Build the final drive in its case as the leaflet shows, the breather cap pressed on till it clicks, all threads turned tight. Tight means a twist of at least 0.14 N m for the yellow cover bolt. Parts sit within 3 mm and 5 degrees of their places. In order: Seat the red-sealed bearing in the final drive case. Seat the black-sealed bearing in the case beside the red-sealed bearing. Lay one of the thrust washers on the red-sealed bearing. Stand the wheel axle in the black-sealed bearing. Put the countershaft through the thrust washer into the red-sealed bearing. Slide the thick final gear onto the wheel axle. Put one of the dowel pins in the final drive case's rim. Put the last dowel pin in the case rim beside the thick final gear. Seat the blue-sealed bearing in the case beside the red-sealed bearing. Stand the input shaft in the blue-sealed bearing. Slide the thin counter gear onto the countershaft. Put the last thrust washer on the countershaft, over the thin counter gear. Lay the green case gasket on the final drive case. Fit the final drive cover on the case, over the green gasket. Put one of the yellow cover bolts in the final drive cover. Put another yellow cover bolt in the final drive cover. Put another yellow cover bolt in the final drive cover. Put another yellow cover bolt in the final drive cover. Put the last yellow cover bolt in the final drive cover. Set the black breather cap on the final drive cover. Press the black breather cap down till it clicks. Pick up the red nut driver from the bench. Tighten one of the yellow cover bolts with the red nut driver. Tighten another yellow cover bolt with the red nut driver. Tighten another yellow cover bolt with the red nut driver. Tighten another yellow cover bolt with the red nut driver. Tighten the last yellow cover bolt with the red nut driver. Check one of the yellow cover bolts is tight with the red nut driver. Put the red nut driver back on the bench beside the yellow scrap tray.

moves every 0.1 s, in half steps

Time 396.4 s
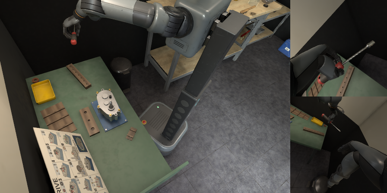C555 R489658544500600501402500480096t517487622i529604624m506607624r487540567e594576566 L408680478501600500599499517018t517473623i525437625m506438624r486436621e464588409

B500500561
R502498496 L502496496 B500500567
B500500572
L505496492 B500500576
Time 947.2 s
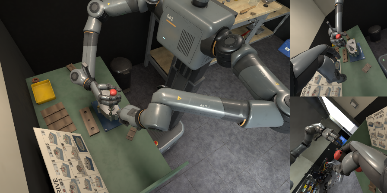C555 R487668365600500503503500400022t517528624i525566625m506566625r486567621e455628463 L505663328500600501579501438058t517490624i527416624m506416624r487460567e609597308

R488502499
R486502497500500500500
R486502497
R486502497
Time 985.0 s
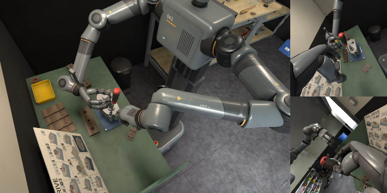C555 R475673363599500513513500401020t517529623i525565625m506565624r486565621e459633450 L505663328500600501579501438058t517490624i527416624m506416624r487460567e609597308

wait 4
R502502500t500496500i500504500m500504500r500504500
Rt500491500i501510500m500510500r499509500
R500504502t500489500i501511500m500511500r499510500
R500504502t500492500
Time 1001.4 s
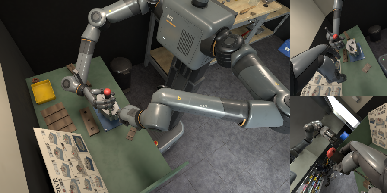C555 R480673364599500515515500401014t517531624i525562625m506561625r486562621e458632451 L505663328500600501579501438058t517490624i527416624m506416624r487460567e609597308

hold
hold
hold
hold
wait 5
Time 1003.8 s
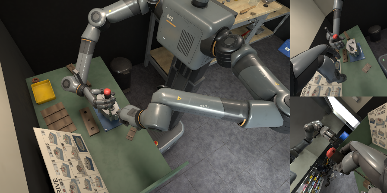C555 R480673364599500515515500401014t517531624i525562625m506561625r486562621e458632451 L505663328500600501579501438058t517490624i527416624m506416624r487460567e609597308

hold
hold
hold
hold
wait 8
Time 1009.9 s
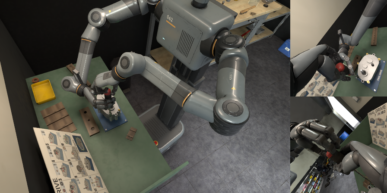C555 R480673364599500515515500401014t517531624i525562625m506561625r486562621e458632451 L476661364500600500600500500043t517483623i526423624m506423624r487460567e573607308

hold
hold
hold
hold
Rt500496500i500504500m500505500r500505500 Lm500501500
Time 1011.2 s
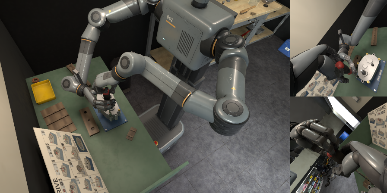C555 R480673364599500515515500401035t517521624i526573625m506573625r485573621e458632451 L476661364500600500600500500025t518471622i526430624m506430624r487460565e573607308

R496498500500504500500
R492500501500508500500
R486500501500512500500
R484500501500514500500
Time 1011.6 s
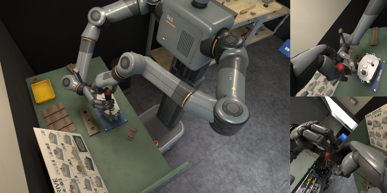C555 R479673364600500510510500400038t517519624i526574625m506574625r485574621e457632454 L476661364500600500600500500035t516479624i526427625m506427625r487460567e573607308

R484500501500514500500
R486500501500512500500
R492498499500510500500
R496500500
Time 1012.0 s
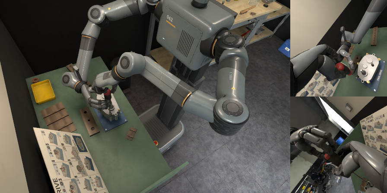C555 R476673364600500500500500400038t517519624i526574625m506574625r485574621e456632458 L476661364500600500600500500035t516479624i526427625m506427625r487460567e573607308

R498500500
hold
hold
hold
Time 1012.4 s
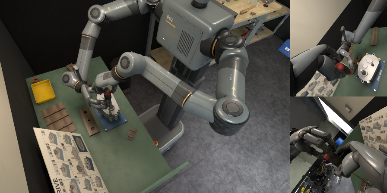C555 R475673364600500500500500400038t517519624i526574625m506574625r485574621e456632458 L476661364500600500600500500035t516479624i526427625m506427625r487460567e573607308

hold
hold
Rt500505500i500496500m500497500r500496500
Rt500510500i499491500m500491500r501491500
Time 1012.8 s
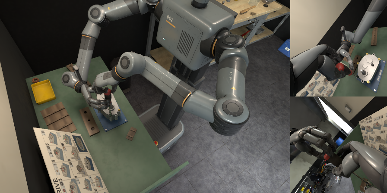C555 R475673364600500500500500400037t517520624i526573625m506574625r485573621e456632458 L476661364500600500600500500035t516479624i526427625m506427625r487460567e573607308

Rt500513500i499488500m500488500r501488500
Rt500504499i500498499m500499499r501494500
Rt501511498i500494499m500497499r500495500
Rt503517495i499491497m500495498 L500500500
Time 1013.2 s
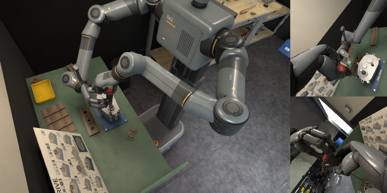C555 R475673364600500500500500400026t516525624i525568625m506568624r486565622e456632458 L476661364500600500600500500038t517482624i526427625m506427625r487460567e573607308

Rt502518496i499489498m500493499r501494499
hold
Rt502509498m500496499r500499499
Rr500499500 Lt502488500
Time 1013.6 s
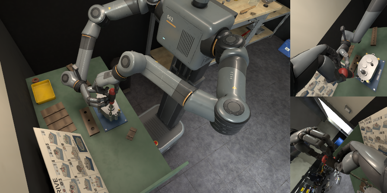C555 R474673364600501500500500400005t517539621i525559623m506562624r486559621e456632458 L477660365501600500600499500047t514491624i526427625m506427625r487460567e573606308

Rt500502500i500498500m500499500r500502500
Rt500500501i500500501
Ri500501500
Rt500494502i500504501m500500501
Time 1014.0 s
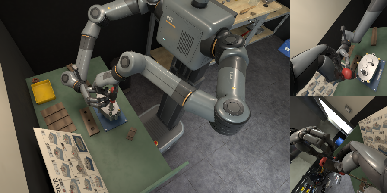C555 R474673364600501500500500400006t517537622i525558624m506561624r486561621e456632458 L476660364501600500600499500044t513488624i526427625m506427625r487460567e573606308

Ri500503501
Rt500496501
Rm500499500
hold
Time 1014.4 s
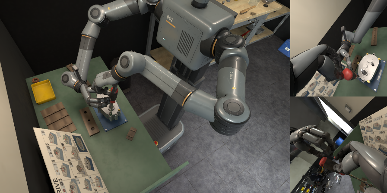C555 R475673364600500500500500400014t517530624i525561625m506562625r486561621e456632458 L476660364501600500600499500039t513482624i526427625m506427625r487460567e573606308

hold
Lt504497500
Lt503498500
Lt502499500
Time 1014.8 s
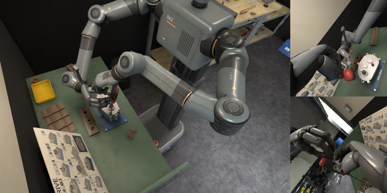C555 R475673364600500500500500400014t517530624i525561625m506561624r486561621e456632458 L476660364501600500600499500036t515480624i526427625m506427625r487460567e573606308

Lt502500500
R502500500500502500500
hold
hold
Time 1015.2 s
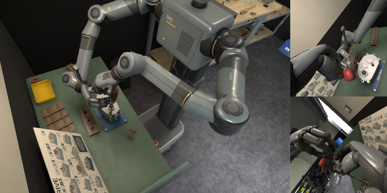C555 R475673364600500499499500400014t517531624i525561625m506561624r486561621e456632458 L476660364501600500600499500037t515481624i526427625m506427625r487460567e573606308

hold
hold
hold
hold
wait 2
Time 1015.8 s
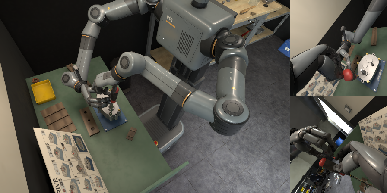C555 R475673364600500499499500400014t517531624i525561625m506561624r486561621e456632458 L476660364501600500600499500037t515481623i526427625m506427625r487460567e573606308

hold
hold
hold
hold
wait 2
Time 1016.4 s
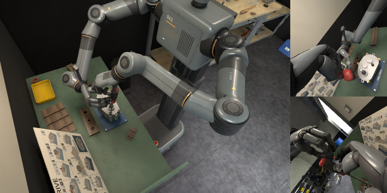C555 R475673364600500499499500400014t517530624i525561625m506561624r486561621e456632458 L476660364501600500600499500037t515481623i526427625m506427625r487460567e573606308

hold
hold
Rt500502499
hold
hold
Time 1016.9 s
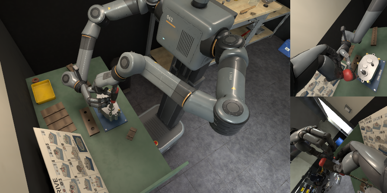C555 R475673364600500499499500400014t517531623i525561625m506561624r486561621e456632458 L476660364501600500600499500037t515481623i526427625m506427625r487460567e573606308

Rt500502500
hold
hold
hold
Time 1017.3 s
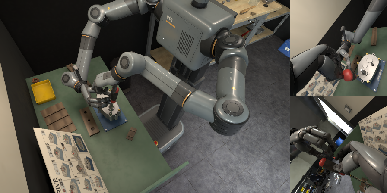C555 R475673364600500499499500400013t516531624i525561625m506561624r486561621e456632458 L476660364501600500600499500037t514481623i526427625m506427625r487460567e573606308

hold
hold
hold
hold
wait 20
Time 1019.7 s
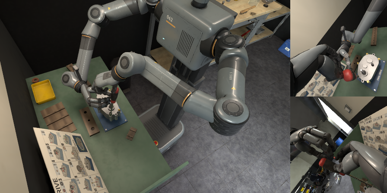C555 R475673364600500499499500400013t516532624i525561625m506561624r486561621e456632458 L476660364501600500600499500037t515481623i526427625m506427625r487460567e573607308

hold
hold
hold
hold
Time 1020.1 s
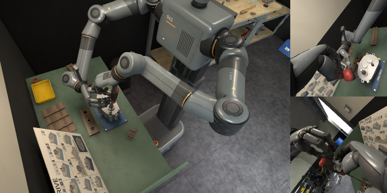C555 R475673364600500499499500400013t516532624i525561625m506561624r486561621e456632458 L476660364501600500600499500037t515480623i526427625m506427625r487460567e573607308

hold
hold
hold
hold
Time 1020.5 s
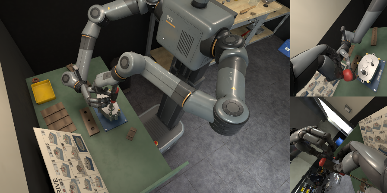C555 R475673364600500499499500400013t516532624i525561625m506561624r486561621e456632458 L476660364501600500600499500037t515481623i526427625m506427625r487460567e573607308

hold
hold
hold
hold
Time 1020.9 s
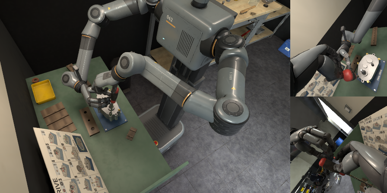C555 R475673364600500499499500400013t516532624i525561625m506561624r486561621e456632458 L476660364501600500600499500037t515481623i526427625m506427625r487460567e573606308

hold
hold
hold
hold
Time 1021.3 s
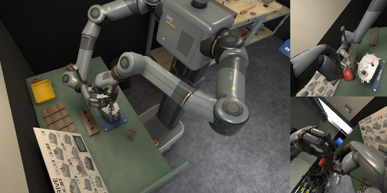C555 R475673364600500499499500400013t516532624i525561625m506561624r486561621e456632458 L476660364501600500600499500037t515481623i526427625m506427625r487460567e573606308

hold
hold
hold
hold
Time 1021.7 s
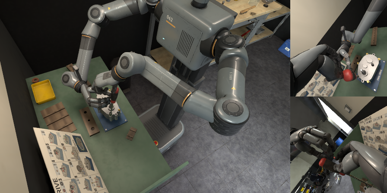C555 R475673364600500499499500400013t516532624i525561625m506561624r486561621e456632458 L476660364501600500600499500037t515481623i526427625m506427625r487460567e573606308

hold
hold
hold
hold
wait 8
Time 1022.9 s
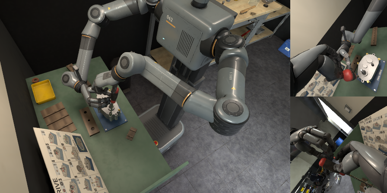C555 R475673364600500499499500400013t516532624i525561625m506561624r486561621e456632458 L476660364501600500600499500037t515481623i526427625m506427625r487460567e573606308

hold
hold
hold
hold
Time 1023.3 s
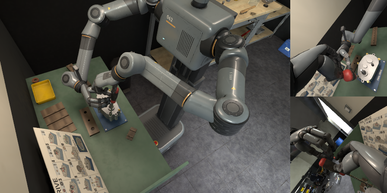C555 R475673364600500499499500400013t516532624i525561625m506561624r486561621e456632458 L476660364501600500600499500037t515480623i526427625m506427625r487460567e573607308

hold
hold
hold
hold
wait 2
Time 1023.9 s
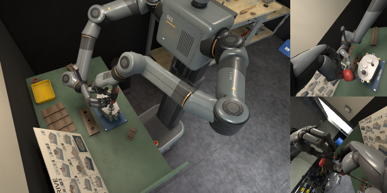C555 R475673364600500500500500400013t516532624i525561625m506561624r486561621e456632458 L476660364501600500600499500037t515481623i526427625m506427625r487460567e573606308

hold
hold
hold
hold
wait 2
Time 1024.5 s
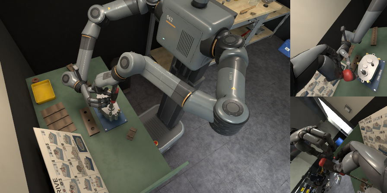C555 R475673364600500499499500400013t516532624i525561625m506561624r486561621e456632458 L476660364501600500600499500037t515480623i526427625m506427625r487460567e573606308

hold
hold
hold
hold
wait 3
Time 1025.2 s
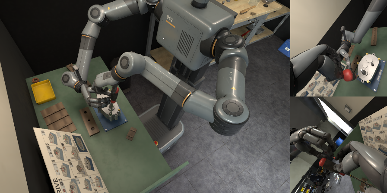C555 R475673364600500499499500400013t516532624i525561625m506561624r486561621e456632458 L476660364501600500600499500037t515480623i526427625m506427625r487460567e573607308

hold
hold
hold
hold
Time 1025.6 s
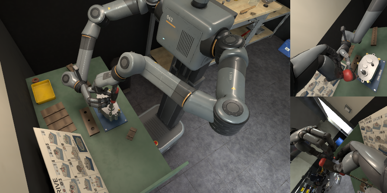C555 R475673364600500499499500400013t516532624i525561625m506561624r486561621e456632458 L476660364501600500600499500037t515480623i526427625m506427625r487460567e573607308

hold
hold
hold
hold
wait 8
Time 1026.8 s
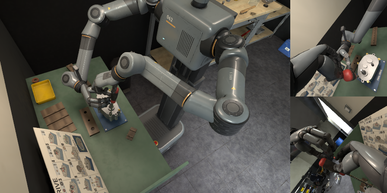C555 R475673364600500499499500400013t516532624i525561625m506561624r486561621e456632458 L476660364501600500600499500037t515480623i526427625m506427625r487460567e573606308

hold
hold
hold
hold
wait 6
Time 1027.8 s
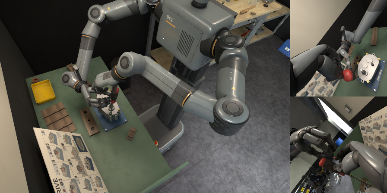C555 R475673364600500499499500400013t516532624i525561625m506561624r486561621e456632458 L476660364501600500600499500037t515480623i526427625m506427625r487460567e573606308

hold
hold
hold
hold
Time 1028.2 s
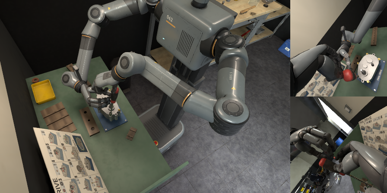C555 R475673364600500499499500400013t516532624i525561625m506561624r486561621e456632458 L476660364501600500600499500037t515480623i526427625m506427625r487460567e573607308

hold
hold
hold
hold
R504498502t501500500i500501500m500501500r500501500 L502488502t502500500i500499500m500499500
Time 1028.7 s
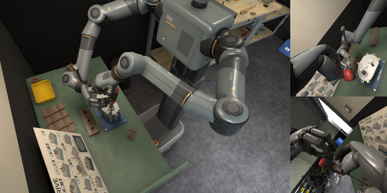C555 R475673364600500499499500400013t516532624i525561625m506561624r486561621e456632458 L476660364501600500600499500037t515480623i526427625m506427625r487460567e573607308

R504498504t500494500i501507500m500507500r499507500 L502474502t502506500i501493500m500493500
R504500506t500487500i501512500m500512500r499511500 L502458500
R503500508t500486500i501513500m500514500r499513500 L506450496t502501500i500498500m500499500
R501498508t500490500i501509500 L520462477t501504500i500496500m500497500
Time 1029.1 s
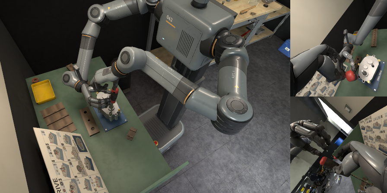C555 R476673365600500499499500400033t517522624i526571625m506571624r485571621e456631460 L476653364500600500600500500047t517485624i526421625m506421625r487460567e574603308

R500500506 L533482456t500506500i501495500m500495500e557474486
R510502501500500502500 L545494439
R524502500498500506500 L551498432
R542504501495500512500 L555504432
